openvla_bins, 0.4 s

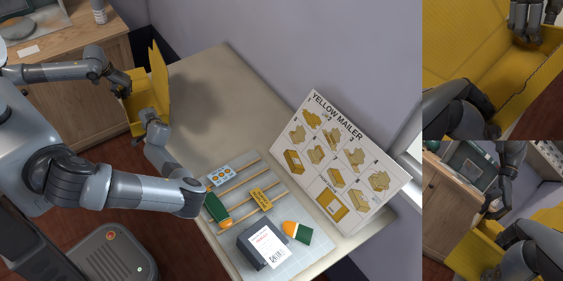R -255 -63 1435, -13 27 95, -35 -91 21, 10, tips 16 29 125, 24 56 120, 6 56 120, -13 56 116. L -375 -185 1517, -22 59 77, -95 4 -30, 0, tips 16 -38 122, 24 -53 122, 6 -51 122, -13 -48 119. Base. Camera 2019, 0 -59 -81

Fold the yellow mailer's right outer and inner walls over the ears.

126 129 131 88 140 119 1 128 128 128 128 128 128 128 128 128 128 128 128 128 128 128 128 128 128 0 128 128 128 128 128 128 128 128 128 128 128 128 128 128 128
